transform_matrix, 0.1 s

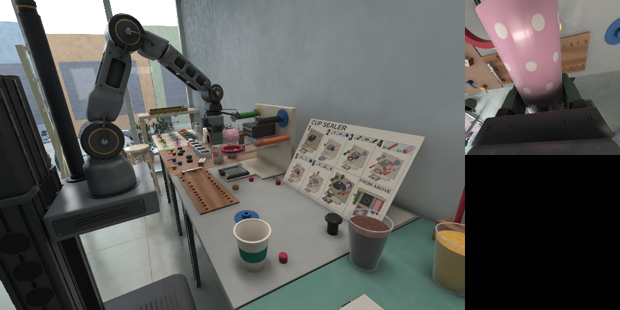R 455 80 225, -3 1 -100, -4 -100 -1, 58. Base. Camera 151 -766 452, 39 87 -32, 90 -43 -7
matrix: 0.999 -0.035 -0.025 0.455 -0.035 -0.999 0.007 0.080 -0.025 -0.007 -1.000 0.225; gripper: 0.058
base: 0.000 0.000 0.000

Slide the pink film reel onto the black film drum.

matrix: 1.000 -0.024 -0.007 0.480 -0.024 -1.000 0.005 0.065 -0.007 -0.005 -1.000 0.257; gripper: 0.049
